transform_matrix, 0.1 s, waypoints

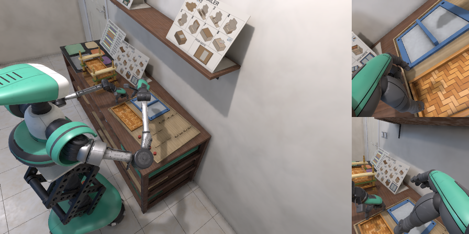R 532 -50 392, 10 63 -77, 84 36 41, 96, tips 15 -12 123, 21 106 124, 4 106 125, -13 107 122, -28 104 102. L 591 179 96, 1 -2 -100, -99 14 -1, 52, tips 15 -1 124, 15 -92 125, 6 -43 74, -10 -40 66, -22 -40 59. Base. Camera -130 -788 1191, 59 36 -72, 63 -77 12
right matrix: -0.535 0.839 0.103 0.532 0.687 0.360 0.631 -0.050 0.492 0.409 -0.769 0.392; gripper: 0.096; thumb: 0.015 -0.012 0.123; index: 0.021 0.106 0.124; middle: 0.004 0.106 0.125; ring: -0.013 0.107 0.122; little: -0.028 0.104 0.102
left matrix: -0.144 -0.990 0.006 0.591 -0.989 0.144 -0.018 0.179 0.017 -0.009 -1.000 0.096; gripper: 0.052; thumb: 0.015 -0.001 0.124; index: 0.015 -0.092 0.125; middle: 0.006 -0.043 0.074; ring: -0.010 -0.040 0.066; little: -0.022 -0.040 0.059
base: 0.000 0.000 0.000

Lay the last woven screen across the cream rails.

right matrix: -0.535 0.838 0.104 0.531 0.684 0.358 0.635 -0.055 0.495 0.412 -0.765 0.393
left matrix: -0.136 -0.991 0.008 0.591 -0.991 0.136 -0.011 0.175 0.010 -0.009 -1.000 0.097; middle: 0.006 -0.043 0.073; little: -0.021 -0.040 0.059
base: -0.012 -0.036 0.000
